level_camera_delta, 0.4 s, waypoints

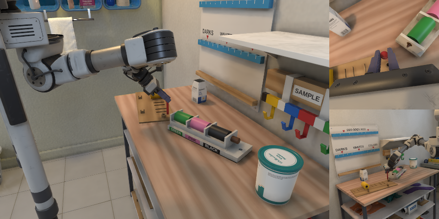R 4 405 997, 69 72 6, 9 0 -100, 18. Base. Camera 1307, -1 42 91, 100 3 0

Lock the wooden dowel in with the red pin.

R514432474500502500495 B500500500
